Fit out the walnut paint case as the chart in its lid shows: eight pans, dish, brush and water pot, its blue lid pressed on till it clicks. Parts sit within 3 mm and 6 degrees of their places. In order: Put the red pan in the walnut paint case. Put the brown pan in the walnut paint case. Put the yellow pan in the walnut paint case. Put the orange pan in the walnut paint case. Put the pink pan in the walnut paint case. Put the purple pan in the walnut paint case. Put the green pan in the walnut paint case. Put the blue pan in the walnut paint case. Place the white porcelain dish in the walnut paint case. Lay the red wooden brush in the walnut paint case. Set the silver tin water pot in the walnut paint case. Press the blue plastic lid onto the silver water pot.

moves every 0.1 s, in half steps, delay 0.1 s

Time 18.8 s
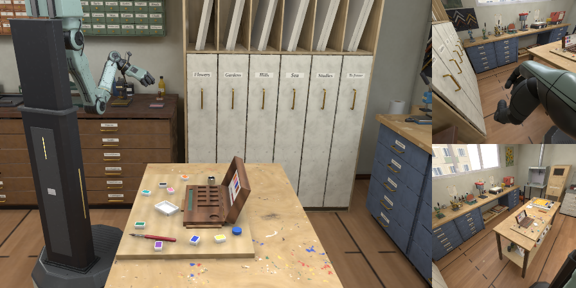C520 R399611817541576550578500437021t522528629i523584630m508552590r487549580e330629742

B548497436
B549497435
B549497433
B550496432
B551496431
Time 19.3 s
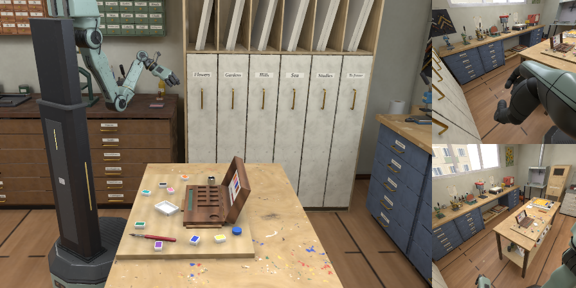C520 R441611815552577538559500419021t522528629i523584630m508552590r487549580e355629761

B551496433
B551496433
B551496433
B550497434
B549497435
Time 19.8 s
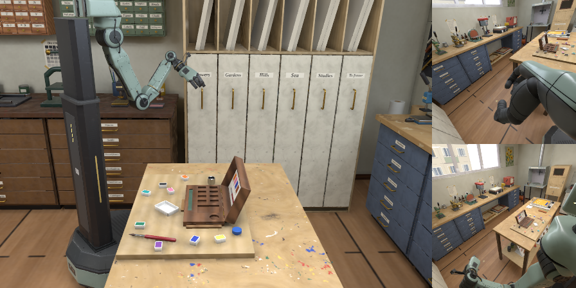C520 R484611802560577522535500406021t522528629i523584630m508552590r487549580e386629773

B548496434
B547497436
B545497441
B543497442
B541497444
